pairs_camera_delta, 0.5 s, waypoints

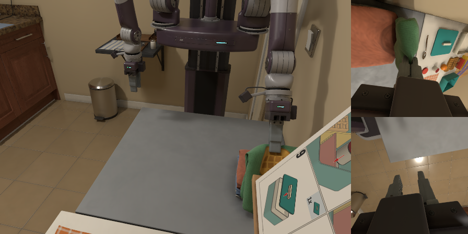R -172 -130 1091, -1 84 55, -22 53 -82, 34. L 264 81 676, -6 100 3, -21 1 -98, 6. Base. Camera 1424, 1 -84 -54

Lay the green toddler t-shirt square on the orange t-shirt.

R: position x=+0 y=+0 z=+0 | L: position x=+22 y=+4 z=+124 rotation rx=-24.0 ry=-3.1 rz=+7.3 grip=+1 | base forward=+0 left=+0 turn_left=+0.0
